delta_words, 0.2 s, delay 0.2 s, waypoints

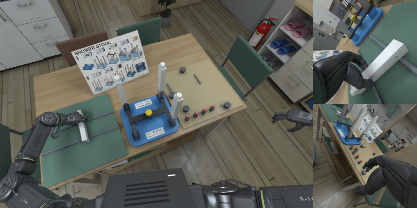R 554 641 241, 0 100 0, -74 1 67, 52, tips 12 7 104, 20 72 106, 5 72 105, -9 34 56, -18 32 50. L -427 884 338, -7 99 16, -92 0 -39, 34, tips 13 -15 104, 20 -62 105, 6 -63 105, -8 -34 55, -18 -33 50. Base. Camera 1683, 2 88 47, 100 -2 0

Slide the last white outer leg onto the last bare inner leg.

R right 0 tipaway 0 open 1t500500500i500500500m500499500r500500499l501500499 L down 12 tipaway 0 close 25t500493500i500509500m500509500r500500500l501500500 B500500500
